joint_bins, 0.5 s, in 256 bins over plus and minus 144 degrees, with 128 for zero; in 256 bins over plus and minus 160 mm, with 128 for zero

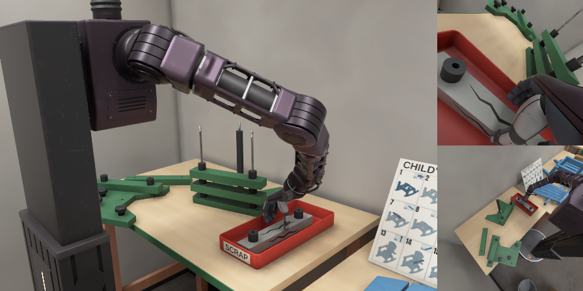R joints 57 44 -102 72 125 -38 -92, 430 -163 789, 0 0 -100, -1 100 0, 53, tips 13 5 105, 18 71 106, 3 71 106, -11 71 102, -23 70 92. Torso joints 769. Base. Camera -337 -806 1290, 63 73 -26, 75 -66 -4

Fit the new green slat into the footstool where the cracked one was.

146 138 122 148 123 125 145 237 127 126 128 128 133 128 128 132 128 128 132 128 128 133 127 128 128 128 128
